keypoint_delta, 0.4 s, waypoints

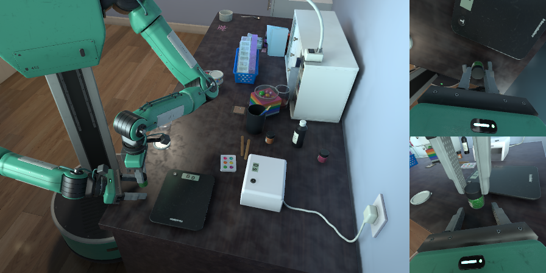R -216 843 665, 88 39 26, 28 -1 -96, 66. L -207 781 666, 1 100 -1, -2 -1 -100, 31. Camera 857, 0 68 74, 100 0 0

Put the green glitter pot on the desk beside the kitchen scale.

R500500500500500500501501500 L497526499499500530498499471
